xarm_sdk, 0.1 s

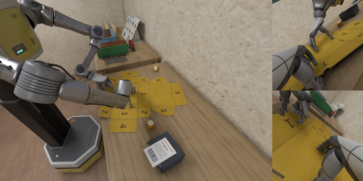R 646 -55 14, 11 5 -99, 2 100 5, 104, tips 9 -11 132, 25 108 136, 7 113 135, -11 113 131. L 487 29 17, 30 -3 -95, -95 10 -31, 22, tips 15 -24 122, 17 -77 124, 6 -47 80, -11 -43 72. Base. Camera 718 -643 614, -4 74 -67, 100 0 -6
right.set_servo_cartesian([646.2, -55.0, 14.4, 177.0, 6.5, 178.5])
right.set_gripper_position(850)
right.move_thumb(8.7, -11.0, 132.1)
right.move_index(24.6, 108.0, 135.9)
right.move_middle(6.6, 112.7, 135.4)
right.move_ring(-11.4, 113.2, 131.3)
left.set_servo_cartesian([487.1, 28.7, 16.6, -162.2, 0.1, -95.9])
left.set_gripper_position(178)
left.move_thumb(15.4, -24.1, 121.8)
left.move_index(17.2, -77.3, 123.5)
left.move_middle(6.2, -46.7, 80.2)
left.move_ring(-11.1, -43.4, 71.7)
base.move(0.0, 0.0, 0.0)

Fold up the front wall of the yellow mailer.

right.set_servo_cartesian([642.7, -56.7, -7.4, 178.0, 5.8, 179.3])
right.set_gripper_position(738)
right.move_thumb(9.7, -5.6, 133.3)
right.move_index(27.2, 98.0, 137.9)
right.move_middle(6.2, 112.5, 135.2)
right.move_ring(-11.4, 113.0, 131.4)
left.set_servo_cartesian([497.3, 30.7, 28.9, -162.9, -0.2, -95.9])
left.set_gripper_position(175)
left.move_thumb(15.1, -24.2, 121.7)
left.move_index(17.3, -78.0, 124.0)
left.move_ring(-11.1, -43.4, 71.8)
base.move(-0.1, 0.1, 0.0)
